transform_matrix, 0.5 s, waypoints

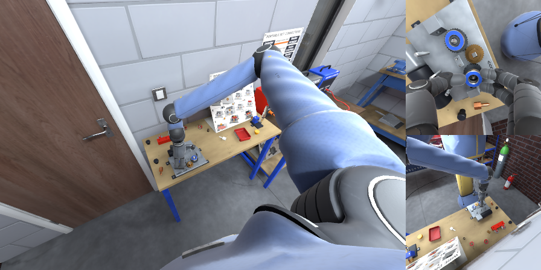R 630 -147 64, 1 0 -100, -88 47 -1, 26, tips 0 -26 158, 15 22 160, -15 23 160. Base. Camera 130 -42 814, 62 -31 -72, -44 -90 0
matrix: -0.469 -0.883 0.010 0.630 -0.883 0.469 -0.002 -0.147 -0.003 -0.009 -1.000 0.064; gripper: 0.026; thumb: 0.000 -0.026 0.158; index: 0.015 0.022 0.160; middle: -0.015 0.023 0.160
base: 0.000 0.000 0.000

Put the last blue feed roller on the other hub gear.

matrix: -0.473 -0.881 0.009 0.630 -0.881 0.473 -0.002 -0.147 -0.002 -0.009 -1.000 0.049; gripper: 0.011; thumb: 0.000 -0.010 0.151; index: 0.015 0.009 0.154; middle: -0.015 0.008 0.151
